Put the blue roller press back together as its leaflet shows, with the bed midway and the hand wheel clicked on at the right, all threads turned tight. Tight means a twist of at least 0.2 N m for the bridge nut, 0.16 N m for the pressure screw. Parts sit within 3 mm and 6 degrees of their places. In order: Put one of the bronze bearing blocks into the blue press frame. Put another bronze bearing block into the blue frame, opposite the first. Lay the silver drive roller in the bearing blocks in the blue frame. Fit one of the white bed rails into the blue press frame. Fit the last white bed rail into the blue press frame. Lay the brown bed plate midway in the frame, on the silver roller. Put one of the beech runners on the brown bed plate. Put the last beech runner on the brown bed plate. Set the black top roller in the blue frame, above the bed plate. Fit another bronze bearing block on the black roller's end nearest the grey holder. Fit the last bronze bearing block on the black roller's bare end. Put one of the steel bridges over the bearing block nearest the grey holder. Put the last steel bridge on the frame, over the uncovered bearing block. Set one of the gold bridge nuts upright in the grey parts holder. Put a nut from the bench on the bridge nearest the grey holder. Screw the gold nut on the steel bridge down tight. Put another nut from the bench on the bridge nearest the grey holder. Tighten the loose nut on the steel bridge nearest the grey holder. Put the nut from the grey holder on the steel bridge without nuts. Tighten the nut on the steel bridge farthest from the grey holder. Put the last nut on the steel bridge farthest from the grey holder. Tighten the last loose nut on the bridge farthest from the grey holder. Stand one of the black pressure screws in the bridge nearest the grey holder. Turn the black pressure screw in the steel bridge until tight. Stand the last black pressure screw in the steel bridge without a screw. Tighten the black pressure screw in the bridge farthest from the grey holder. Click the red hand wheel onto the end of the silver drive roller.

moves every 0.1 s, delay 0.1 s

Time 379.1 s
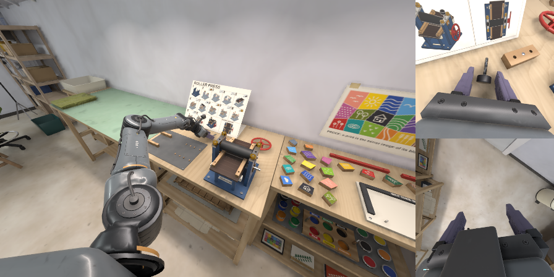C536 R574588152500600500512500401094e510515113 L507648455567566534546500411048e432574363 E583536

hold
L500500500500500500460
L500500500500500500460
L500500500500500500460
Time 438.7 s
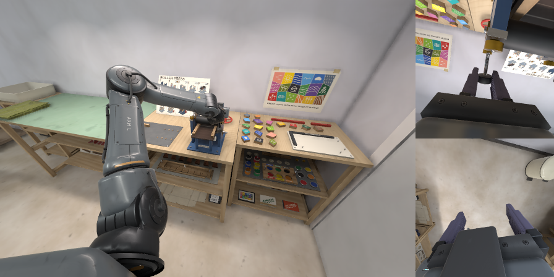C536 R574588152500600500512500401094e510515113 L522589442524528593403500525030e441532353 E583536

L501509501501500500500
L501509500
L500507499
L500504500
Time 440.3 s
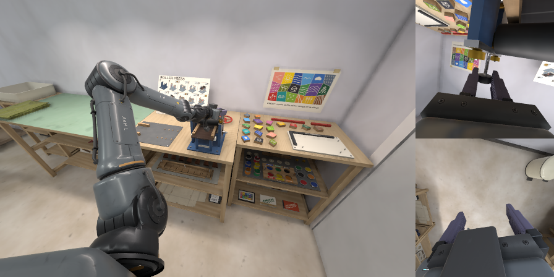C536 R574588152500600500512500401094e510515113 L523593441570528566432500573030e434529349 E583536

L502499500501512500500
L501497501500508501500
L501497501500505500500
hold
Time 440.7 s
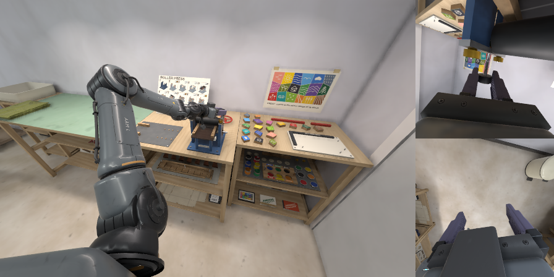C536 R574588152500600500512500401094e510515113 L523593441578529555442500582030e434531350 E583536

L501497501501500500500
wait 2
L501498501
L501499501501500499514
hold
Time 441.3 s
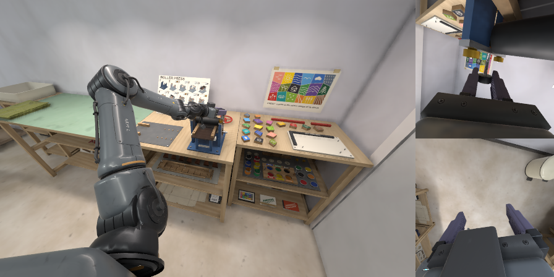C536 R574588152500600500512500401094e510515113 L523593441578529555443500582030e434531350 E583536

hold
hold
L499503500499500502500
L500503500495500507500
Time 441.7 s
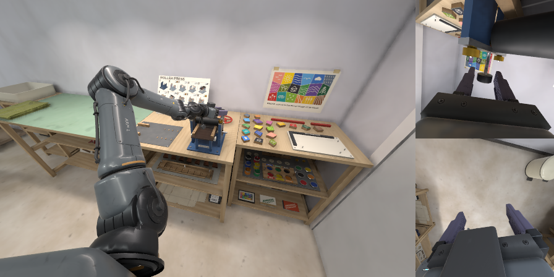C536 R574588152500600500512500401094e510515113 L524593441579528555443500582044e434532350 E583536

L500502500492500512500
L500502500490500515500
L500503500489500516500
L500503500489500515500e525484495
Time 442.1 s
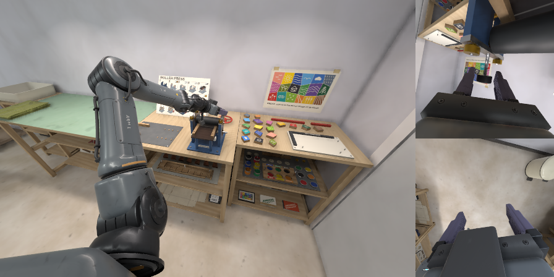C536 R574588152500600500512500401094e510515113 L524594441572548550443500582044e438526348 E583536

L500501500489499515500
L500501499489500516500
L499501499489500516500
L499501499489500515500
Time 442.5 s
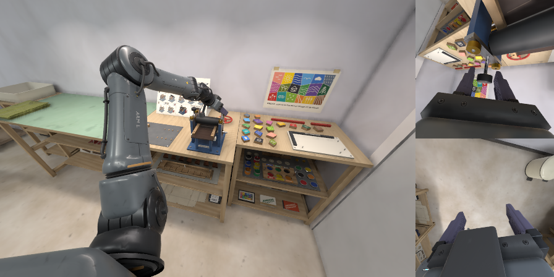C536 R574588152500600500512500401094e510515113 L523594441557572540443500582044e449520346 E583536

L499501499489500515500
L499502499490500515500
L499501499490500515500
L499500499489500515500
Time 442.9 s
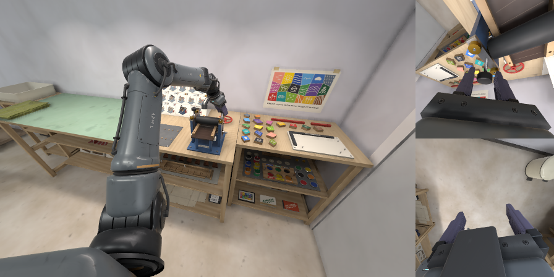C536 R574588152500600500512500401094e510515113 L523595440539588527443500582044e462520347 E583536

L499500499489500515500
L498500499490500515500
L498500499490500516500
L499499499489500516500
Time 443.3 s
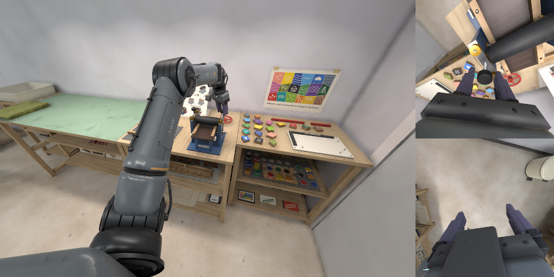C536 R574588152500600500512500401094e510515113 L522595440517598512443500582044e478525350 E583536

L498499499490500514500
L498500499494500508500
hold
hold
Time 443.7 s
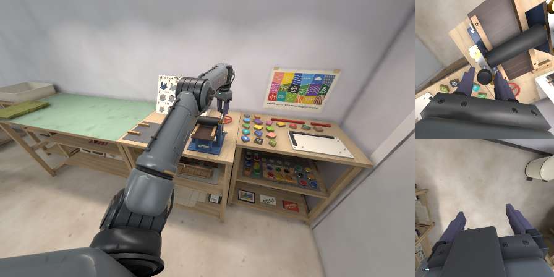C536 R574588152500600500512500401094e510515113 L521594440500600500443500582044e490538354 E583536

L500500500500500500500
L500499500500500500478
hold
L500500500
hold
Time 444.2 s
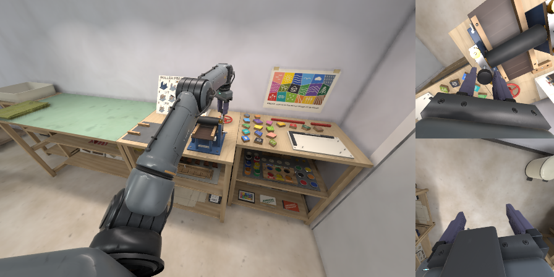C536 R574588152500600500512500401094e510515113 L521594440500600500443500582031e490538354 E583536

hold
hold
L500500500500503500500
L500500500500522500500
L500500500500542500500
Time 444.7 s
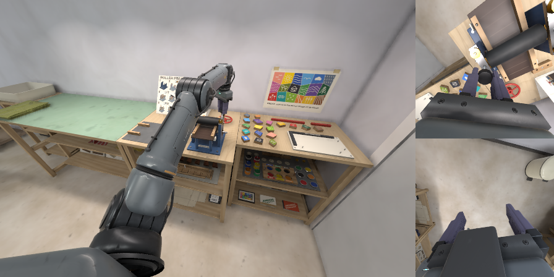C536 R574588152500600500512500401094e510515113 L521594440500600500444500583030e490538354 E583536

L500500500500550500500
L500500500500552501500e494507505
L500500500500552501500
L500500500500551500500
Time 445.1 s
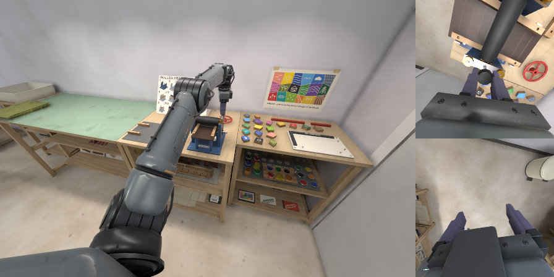C536 R574588152500600500512500401094e510515113 L522594439500600500512500599030e488539356 E583536

L500500501500551500500
L500500501500551500500
L500500501500552500500
L500500501500552500500
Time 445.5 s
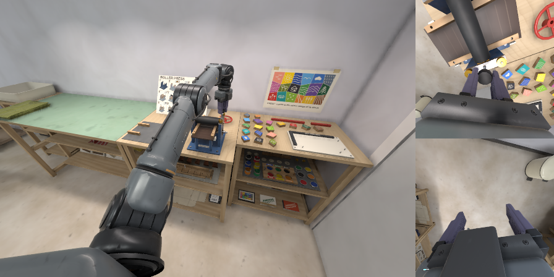C536 R574588152500600500512500401094e510515113 L521594439500600500579500561030e486544359 E583536

L501500501500551500500
L501500501501551500500
L501500501501551500500
L501500501500551500500
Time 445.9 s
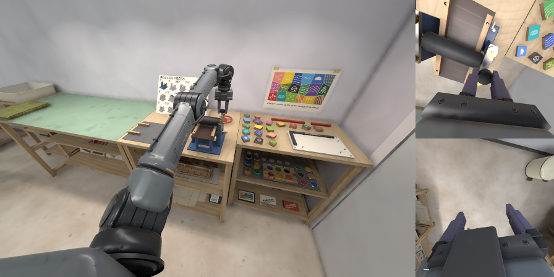C536 R574588152500600500512500401094e510515113 L521594439500600500599500486030e485551362 E583536

L501500501500552500500e501504501
L501500501501552500500e501499500
L501500501501551500500
L501500501500551500500e501498499
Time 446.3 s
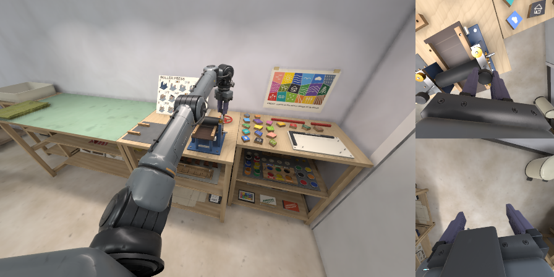C536 R574588152500600500512500401094e510515113 L521594439500600500559500419030e485553363 E583536

L501499501501552500500
L501499501501552500500e501500500
L502499501500551500500
L502499500500552500500e501498499
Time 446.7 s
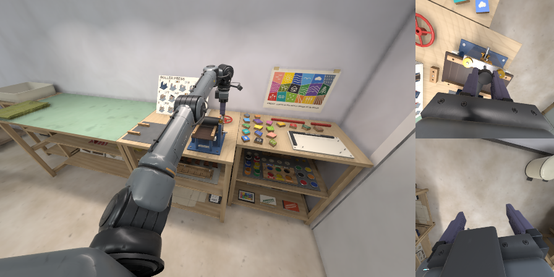C536 R574588152500600500512500401094e510515113 L521594439500600500484500401030e485553363 E583536

L501499500501552500500
L501499500500552500500e500499500
L501499500500552500500
L501499500500552500510e500498499
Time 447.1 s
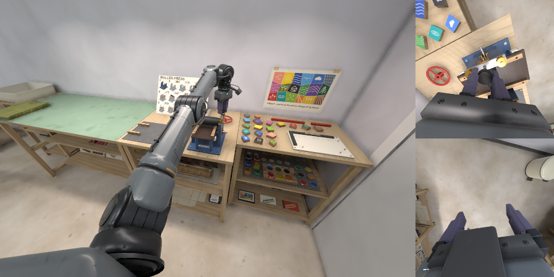C536 R574588152500600500512500401094e510515113 L521595440500600500418500442030e485554363 E583536

L501499500500552500509
L501499500500548500500e499497499
L501499500500530500500
hold
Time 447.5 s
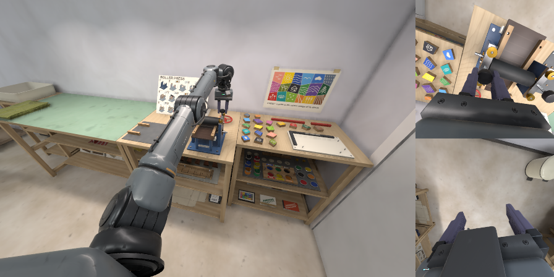C536 R574588152500600500512500401094e510515113 L522594439500600501402500521039e485553362 E583536

L499501500
hold
hold
hold
L500500500500478500500
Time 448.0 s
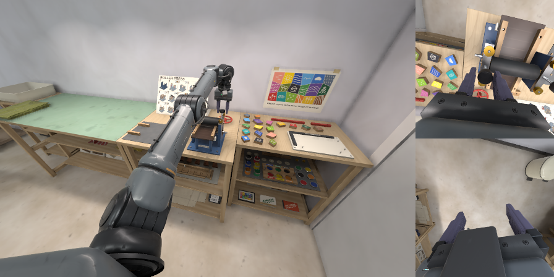C536 R574588152500600500512500401094e510515113 L522594440500600501403500524039e485553362 E583536

L500500500500455500500
L500500500500447500500
L500500500500447500500
L500500500500447499500
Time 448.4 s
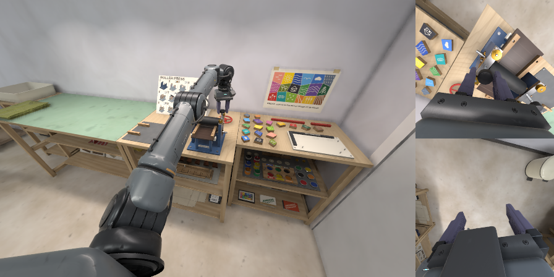C536 R574588152500600500512500401094e510515113 L521594440500600501404500471039e485549361 E583536

L501499500500447499500
L500499500500447500500
L500500500500447500500
L500500500500448500500
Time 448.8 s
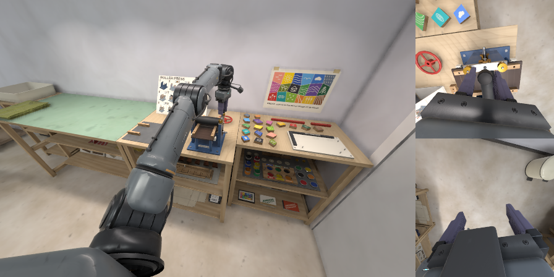C536 R574588152500600500512500401094e510515113 L521594440500600500456500410039e486542358 E583536

L500500500500448500500
L501499500501447500500
L500500500501447500500
L500500500500448500500
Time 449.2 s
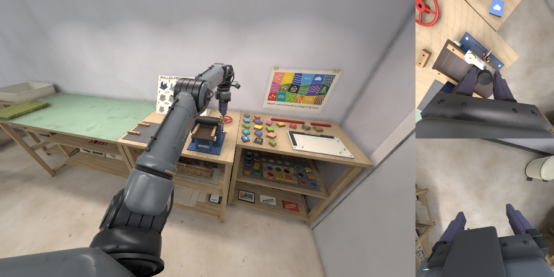C536 R574588152500600500512500401094e510515113 L522594439500600500545500411039e489537355 E583536

L500500500500448500500
L500500500500447500500
L500500500500447500500
L500500500500448500500e511515503
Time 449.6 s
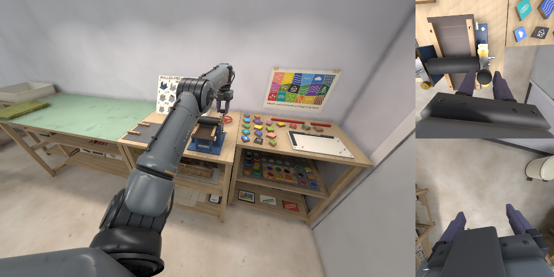C536 R574588152500600500512500401094e510515113 L522594439501600500592500462039e491538354 E583536

L500500500500448500500
L500501500500447500500
L500500500499447500500
L500500500499447500500e506515503
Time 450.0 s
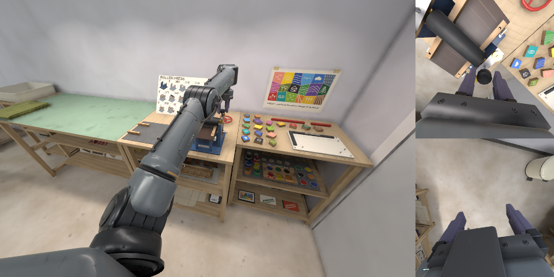C536 R574588152500600500512500401094e510515113 L521594440500600501591499541039e495545356 E583536

L500501500500448500500e503506501
L500500500500448500500e501500500
L500500500500447500483e501501500
L500500500500447500500e500500500
